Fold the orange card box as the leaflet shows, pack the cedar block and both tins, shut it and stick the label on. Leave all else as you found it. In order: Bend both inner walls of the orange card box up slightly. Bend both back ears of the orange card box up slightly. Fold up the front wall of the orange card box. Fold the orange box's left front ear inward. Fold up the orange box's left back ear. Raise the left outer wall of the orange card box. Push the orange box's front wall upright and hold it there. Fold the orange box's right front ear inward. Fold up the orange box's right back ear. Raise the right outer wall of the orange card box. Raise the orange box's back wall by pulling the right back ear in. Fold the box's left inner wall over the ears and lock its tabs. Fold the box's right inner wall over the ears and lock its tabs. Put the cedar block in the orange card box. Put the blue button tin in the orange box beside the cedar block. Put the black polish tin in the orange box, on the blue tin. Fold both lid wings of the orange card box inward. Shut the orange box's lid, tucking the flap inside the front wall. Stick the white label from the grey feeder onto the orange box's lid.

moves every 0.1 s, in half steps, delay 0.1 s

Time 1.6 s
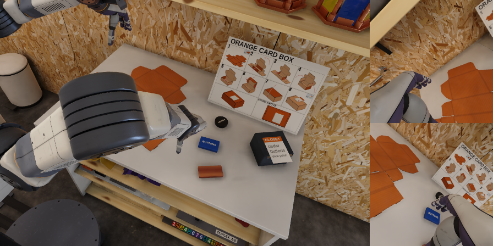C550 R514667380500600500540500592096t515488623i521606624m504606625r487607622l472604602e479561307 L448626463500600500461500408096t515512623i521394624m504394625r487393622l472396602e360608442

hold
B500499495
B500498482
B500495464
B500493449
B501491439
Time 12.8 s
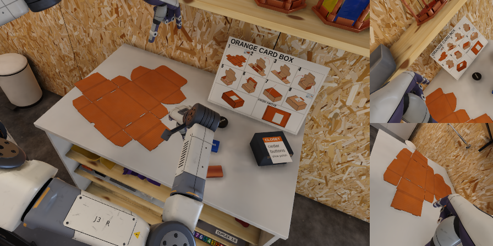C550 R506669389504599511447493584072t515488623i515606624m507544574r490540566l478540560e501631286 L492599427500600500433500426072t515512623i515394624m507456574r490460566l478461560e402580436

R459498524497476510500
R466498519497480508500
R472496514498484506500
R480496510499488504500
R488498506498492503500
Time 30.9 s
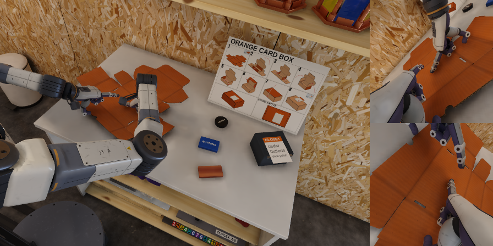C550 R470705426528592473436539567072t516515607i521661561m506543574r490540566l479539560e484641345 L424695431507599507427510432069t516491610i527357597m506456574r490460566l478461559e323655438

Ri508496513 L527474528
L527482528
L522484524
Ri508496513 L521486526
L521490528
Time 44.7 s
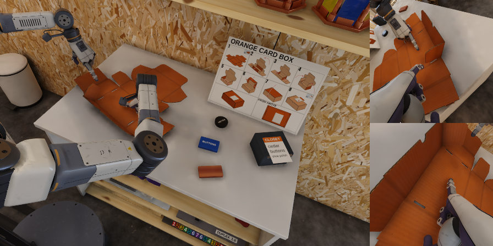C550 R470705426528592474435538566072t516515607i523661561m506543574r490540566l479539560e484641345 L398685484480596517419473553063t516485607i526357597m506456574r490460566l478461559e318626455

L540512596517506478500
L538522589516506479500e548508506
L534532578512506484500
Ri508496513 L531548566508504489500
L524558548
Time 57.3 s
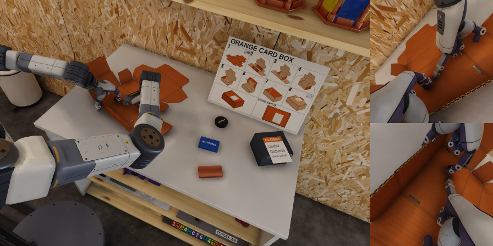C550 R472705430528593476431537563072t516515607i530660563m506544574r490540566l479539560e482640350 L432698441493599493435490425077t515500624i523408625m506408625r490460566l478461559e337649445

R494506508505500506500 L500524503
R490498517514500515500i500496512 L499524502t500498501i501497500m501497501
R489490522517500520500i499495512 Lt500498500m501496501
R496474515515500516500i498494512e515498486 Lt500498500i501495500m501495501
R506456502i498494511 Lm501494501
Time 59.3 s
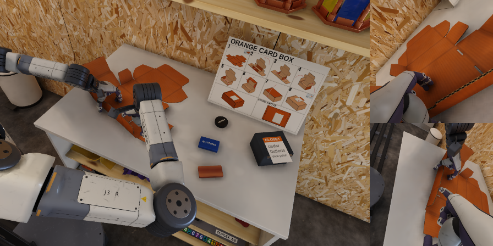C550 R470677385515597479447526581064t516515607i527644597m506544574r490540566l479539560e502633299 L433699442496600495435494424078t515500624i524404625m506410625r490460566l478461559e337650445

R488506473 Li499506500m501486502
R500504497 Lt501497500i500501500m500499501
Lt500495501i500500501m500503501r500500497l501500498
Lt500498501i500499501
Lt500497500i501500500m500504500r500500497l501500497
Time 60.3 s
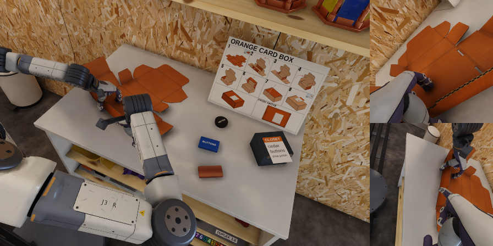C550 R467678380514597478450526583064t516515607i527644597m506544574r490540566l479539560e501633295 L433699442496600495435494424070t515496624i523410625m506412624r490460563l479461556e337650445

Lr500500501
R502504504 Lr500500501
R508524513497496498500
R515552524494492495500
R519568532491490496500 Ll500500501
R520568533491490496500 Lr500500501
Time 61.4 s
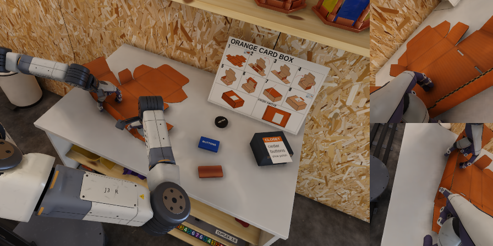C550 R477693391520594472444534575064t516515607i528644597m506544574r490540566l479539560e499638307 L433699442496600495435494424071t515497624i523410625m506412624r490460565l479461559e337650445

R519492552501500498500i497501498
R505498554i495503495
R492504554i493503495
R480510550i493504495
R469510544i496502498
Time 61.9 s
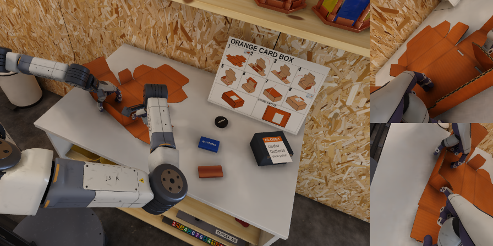C550 R478693404521594473444534575064t516515607i524644595m506544574r490540566l479539560e497639319 L433699442496600495435494424071t515497624i523410625m506412624r490460565l479461559e337650445

R460510533i502498503
R455508523i508496505
R453508512i509496505
R459506501i508496505
R493502500i507497503e503496500
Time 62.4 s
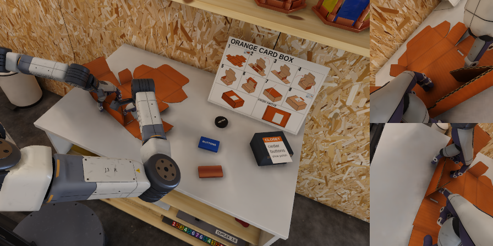C550 R467694410521594473444534576062t516515607i528641599m506544574r490540566l479539560e493641328 L433699442496600495435494424071t515497624i523410625m506412624r490460565l479461559e337650445

R533500500i504500499
R555498494i500504495
R555496484i494508491
R551490473i492508490
R543486467502498501500i495502498
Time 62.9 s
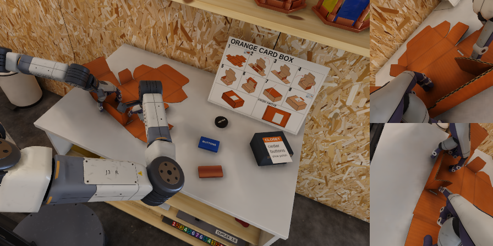C550 R476693407521594473444534576065t516515607i528646594m506544574r490540566l479539560e495639324 L433699442496600495435494424072t515497624i523410625m506412624r490460565l479461559e337650445

R545472477505496504500i499497503
R552458491508494506500i502496505
R566464515511494506500
R581484532516494502500
R589502545517492498500
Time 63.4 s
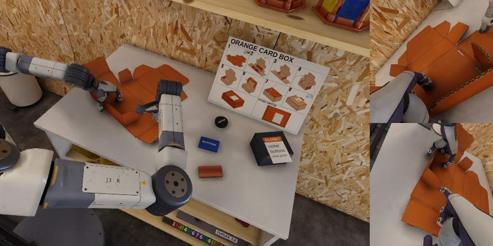C550 R492685406519597483440525576064t516515607i527644596m506544574r490540566l479539560e500634317 L433699442496600495435494424072t515497624i523410625m506412624r490460565l479461559e337650445

R593512550517492498500
R585522550515494496500
R577534544514496498500
R562550534510496500500
R547560528509498502500
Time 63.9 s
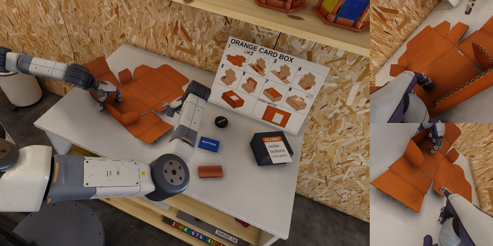C550 R512690417520598496436517575064t516515607i527644596m506544574r490540566l479539560e498635324 L433699442496600495435494424072t515497624i523410625m506412624r490460565l479461559e337650445

R527548518
hold
R502504504
hold
R500504503
R496518509
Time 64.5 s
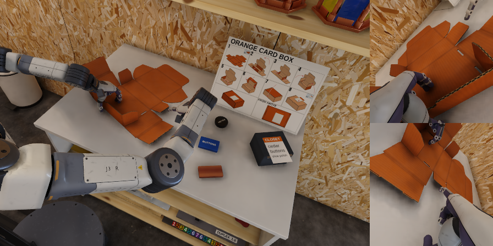C550 R517697419520598499436514575064t516515607i527644596m506544574r490540566l479539560e495637330 L433699442496600495435494424072t515498624i523410625m506412624r490460565l479461559e337650445

R488534516
R482530521
R479516524
R479500524
R479490522e501492508
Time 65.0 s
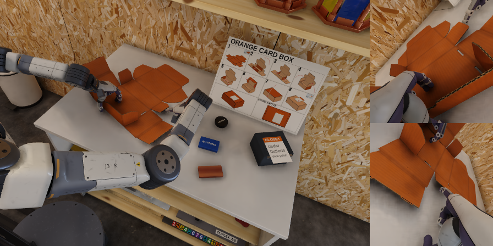C550 R513702423520598499436514575064t516515607i527644596m506544574r490540566l479539560e492639334 L433699442496600495435494424072t515498624i523410625m506412624r490460565l479461559e337650445

R482482521
R484478521i500500501
R480478523498500499500
R475478526495500496500
R470480533494500495500i500503496
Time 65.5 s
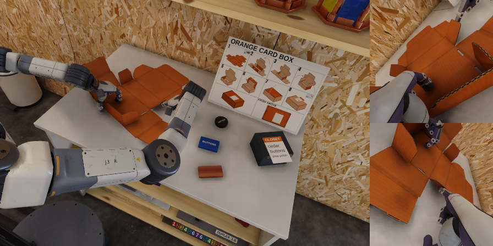C550 R507697429521598498436515575063t516515607i527643599m506544574r490540566l479539560e492636338 L433699442496600495435494424072t515498624i523410625m506412624r490460565l479461559e337650445

R468488536492500494500
R467498537490502493500
R467504537490502493500
R470516533492500494500i500503495
R478526523494500495500
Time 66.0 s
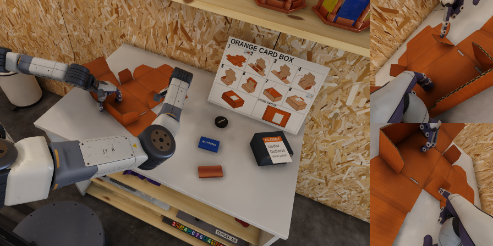C550 R499694436527596491437524574063t516515607i527643597m506544574r490540566l479539560e488634346 L433699442496600495435494424072t515498624i523410625m506412624r490460565l479461559e337650445

R496512505498500499500i500503495
R519488484505500504500i501504495
R540486467508500509500
R545500461510500510500i502503495
R546504459508500509500i501503496
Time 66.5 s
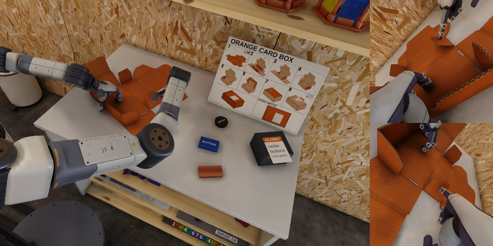C550 R500694435526596492437523574065t516515607i527647593m506544574r490540566l479539560e489634345 L433699442496600495435494424072t515498624i523410625m506412624r490460565l479461559e337650445

R543496457507500508500i500501499e527502448
R539490445i499500499e532496441 Le503498502
R535484431498498503500i499498502
R530482417490496503500i499497504
R523484407485496504500i500497504
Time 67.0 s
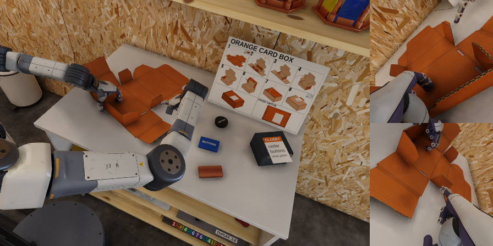C550 R510692421520598497436516575065t516515607i527646593m506544574r490540566l479539560e496635329 L433699442496600495435494424072t515498624i523410625m506412624r490460565l479461559e337649445

R520486400482496504500
R520488397482496504500
R520504407483498502500
R517522425489498502500
R509542449
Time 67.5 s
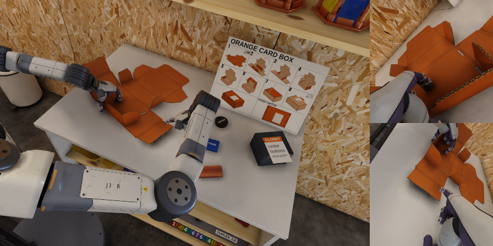C550 R515689394519597484433524570063t516515607i527643597m506544574r490540566l479539560e502632310 L433699442496600495435494424072t515498624i523410625m506412624r490460565l479461559e337649445

R501552473497500500500
R488550499
R477536523
R468520536e495508524
R463510539e495504526
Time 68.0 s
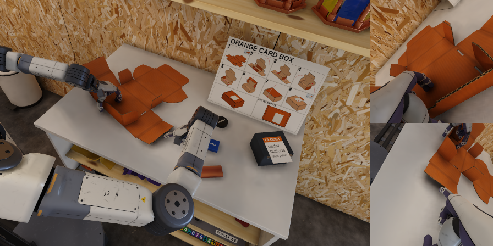C550 R514699388519597482432526569063t516515607i527643597m506544574r490540566l479539560e500636307 L433699442496600495435494424072t515498624i523410625m506412624r490460565l479461559e337649445

R461502541e495504529
R461502541
R463500539502500501500i500501499
R467498537504500505500
R466494535505500506500
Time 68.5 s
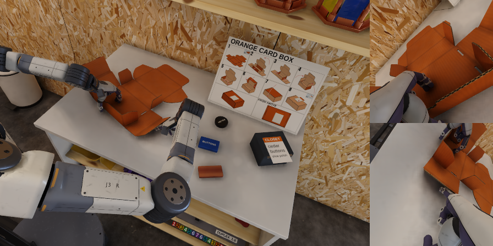C550 R503700398518597482432526569063t516515607i527643597m506544574r490540566l479539560e499638314 L433699442496600495435494424072t515498624i523410625m506412624r490460565l479461559e337649445

R466490535507500508500
R466480535510500510500i500502497
R470470533510500510500i500503495
R471470531508500509500i500503495
R470474533507500508500i500504494
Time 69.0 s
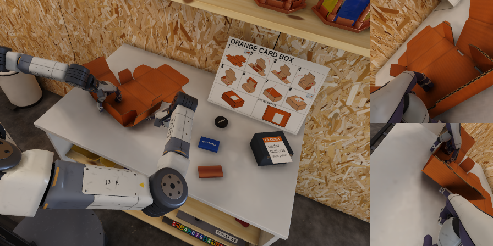C550 R494696406511599489431516570063t516515607i527643597m506544574r490540566l479539560e497639317 L433699442496600495435494424072t515498624i523410625m506412624r490460565l479461559e337649445

R469482534505500506500i500503497
R470486533i499499502
R480492523i499497505
Ri500497505
hold
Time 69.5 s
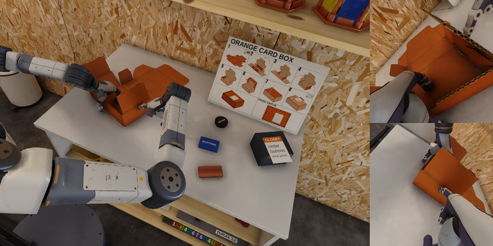C550 R487690414508599493430510571062t516515607i526640600m506544574r490540566l479539560e496639322 L433699442496600495435494424072t515498624i523410625m506412624r490460565l479461559e337649445

Ri501504496
hold
Ri502503496
Ri502503496
Ri502504496
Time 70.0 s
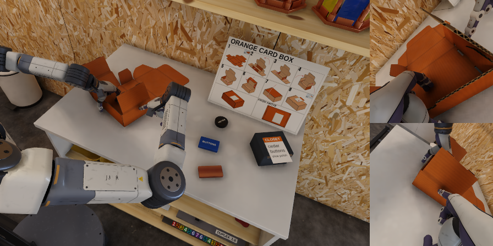C550 R487690414507599493430510571062t516515607i526640602m506544574r490540566l479539560e496639322 L433699442496600495435494424072t515498624i523410625m506412624r490460565l479461559e337649445

R512508494
R524514481i501504496
R533518473497500498500i500503495
R535522471494500495500i499503495
R529526475493500492500
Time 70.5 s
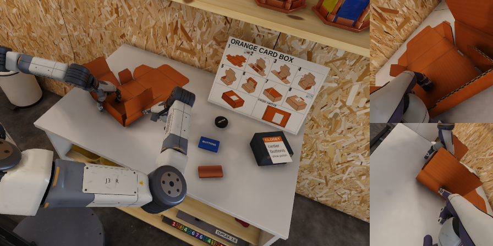C550 R491693409508599492430512571063t516515607i527642599m506544574r490540566l479539560e497640319 L433699442496600495435494424072t515498624i523410625m506412624r490460565l479461559e337649445

R527528478493500492500i499504495
R531516476494500495500i500504495
R539498469i501503495e514484475
R544482465500500500500i501501499
R543476463502500501500
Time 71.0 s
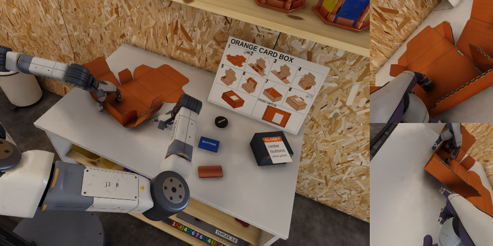C550 R500695401513598487431518570065t516515607i527646594m506544574r490540566l479539560e498638315 L433699442496600495435494424072t515498624i523410625m506412624r490460565l479461559e337649445

R537464468503502502500
R529452475502504504500
R519436484504508505500i500499501
R509426494505510506500
R492426507505512506500i500499501
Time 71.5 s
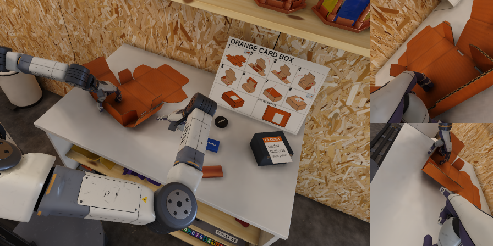C550 R507682394509599491434513574064t516515607i527645595m506544574r490540566l479539560e502633305 L433699442496600495435494424072t515498624i523410625m506412624r490460565l479461559e337649445

R477432520505512506500i500498502
R461440535506514505500
R452446544506516505500
R463468532504510505500e502492514
R485490516500504503500
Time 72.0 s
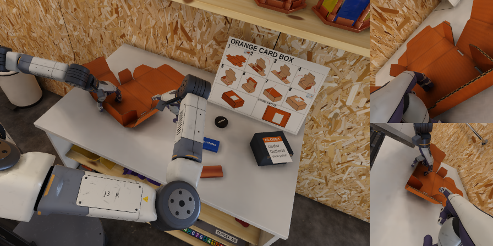C550 R498665401504600496443506582063t516515607i527643597m506544574r490540566l479539560e503629305 L433699442496600495435494424072t515498624i523410625m506412624r490460565l479461559e337649445

hold
hold
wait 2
Ri500499501
Rt501497506i499493508m499500508
Rt502489514i499485515m499509529
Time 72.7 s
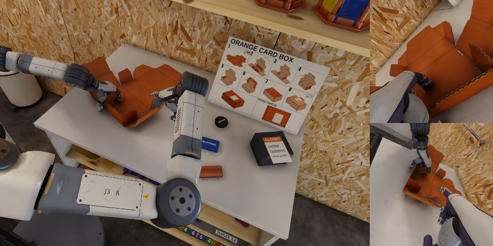C550 R497664402503600496444505582063t516515607i527642598m506544575r490540566l479539560e504628306 L433699442496600495435494424072t515498624i523410625m506412624r490460565l479461559e337649445

Rt501480515i498470523m499537546
Rt501477509i498470519m501559539
Rt498483502m501544520
Ri499491504m501525502
Rm500511499
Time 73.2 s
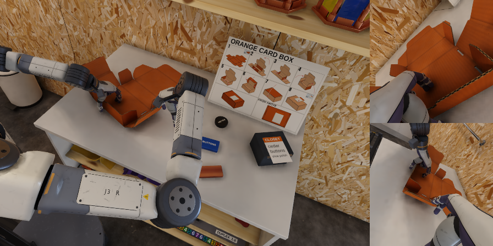C550 R497664402503600496444505582096t517490624i524608623m506595626r490540566l479539560e504628306 L433699442496600495435494424072t515498624i523410625m506412624r490460565l479461559e337649445

hold
R500504510t499509501i500488501m500489500
R495508526503496500500t499512501m500488500
R490512543504494498500t500515501i500488500m500488500
R488514549505494496500t500513500i500489500m500488500
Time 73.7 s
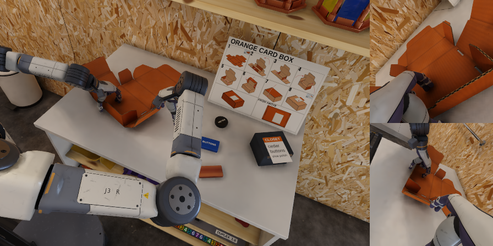C550 R497665404503600497443505582085t515496624i524596626m506595625r490540566l479539560e503629308 L433699442496600495435494424072t515498624i523410625m506412624r490460565l479461559e337649445

R488514549505494496500t500513500i500488500m500488500
R489514547504494498500t500513500i500488500m500488500
R489514547504494498500t500512500i500488500m500488500
R488514546505494496500t500510500i500495500m500495500
R488514546505494496500t500502500i500495500m500495500
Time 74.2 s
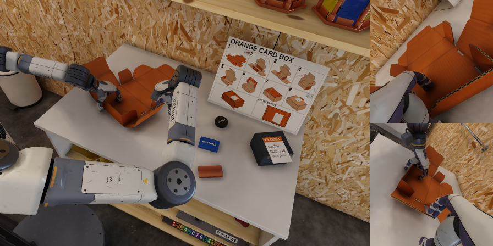C550 R493668416506600501438503578047t515516624i524578625m506577625r490540566l479539560e501631319 L433699442496600495435494424072t515498624i523410625m506412624r490460565l479461559e337649445

R489514547504494498500t500502500i500496500
R489514547502494497500t500502499i500497499m500497499
R488514549505494496500t500501500i500499500m500499500
R489514547505494496500t500504500i500497500m500497500l500500499
R489516547504494498500t500501500i500500501m500500501l500499500
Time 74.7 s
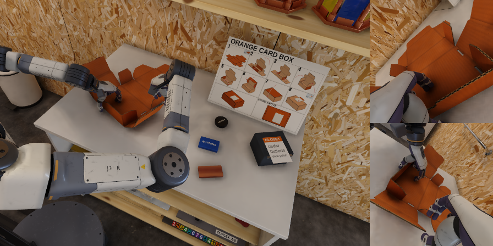C550 R490671428509599505434502575036t515521624i524572625m506572625r490540566l479539560e497633330 L433699442496600495435494424072t515498624i523410625m506412624r490460565l479461559e337649445

R489516547504494498500t500501500
R489514547504494498500i500501500m500501500l501500500
R488514549505494496500
R488516546505494496500
R490518543504494498500
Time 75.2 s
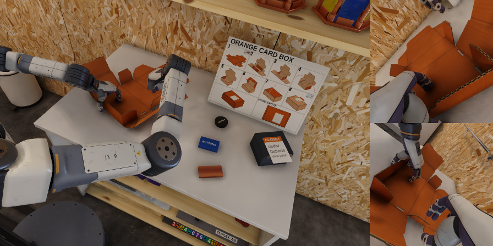C550 R486674440511599510430500571035t515522624i524572626m506572625r490540566l479539559e492633341 L433699442496600495435494424072t515498624i523410625m506412624r490460565l479461559e337649445

R495522536
R498528526501498498500
R502534517
R506540509
R507542508
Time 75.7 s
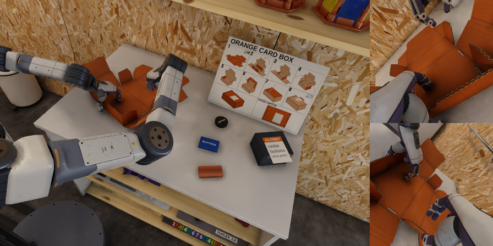C550 R485680448512598512427500569035t515522624i524572625m506572625r490540566l479539559e487634348 L433699442496600495435494424072t515498624i523410625m506412624r490460565l479461559e337649445

R507542508
R507540508
R505536506
R504522505
hold
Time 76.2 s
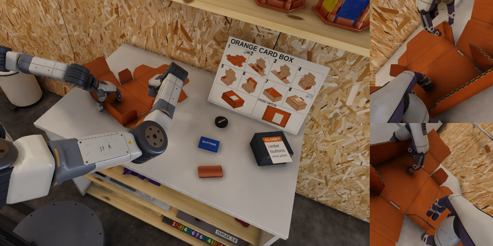C550 R486691449512598513427500569035t515522624i524572625m506572625r490540566l479539559e483637351 L433699442496600495435494424072t515498624i523410625m506412624r490460565l479461559e337649445

hold
Rt500503500i500496500m500496500
R502502501500500500500t500505500i500495500m500495500
Ri500495500m500495500
Rt500504500i500495500m500495500
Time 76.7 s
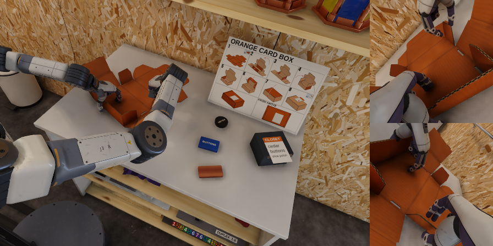C550 R486691449512598513427500569028t515525624i524568625m506568625r490540566l479539559e483637351 L433699442496600495435494424072t515498624i523410625m506412624r490460565l479461559e337649445

Rt500504500i500495500m500495500
Rt500504500i500495500m500495500
Rt500504500i500494500m500495500
Rt500504500i500494500m500495500
Rt500504500i500494500m500495500
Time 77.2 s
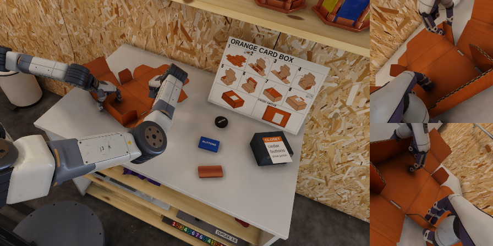C550 R486691449512598513427500569014t515531624i524560626m506560626r490540566l479539559e483637351 L433699442496600495435494424072t515498624i523410625m506412624r490460565l479461559e337649445

Rt500504500i500494500m500495500
Rt500504500i500494500m500495500
Rt500504500m500495500
Rt500505500
Rt500505498i499496498m500498498
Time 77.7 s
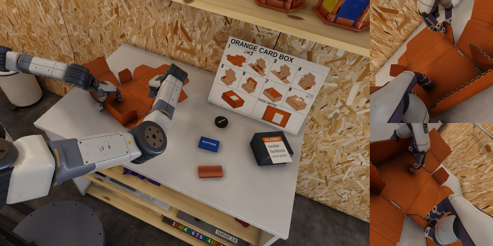C550 R486691449512598513427500569002t515536625i524552626m506552626r490540566l479539559e483637351 L433699442496600495435494424072t515498624i523410625m506412624r490460565l479461559e337649445

Rt501512496i498493497m500496497r500500497l500500498
Rt502518492i497490495m500493495
Ri497490496r500500497l501500497 L494524498
R502500501t502517493i497489496m499493496r500500497
Rm499493497r500500497l501501498
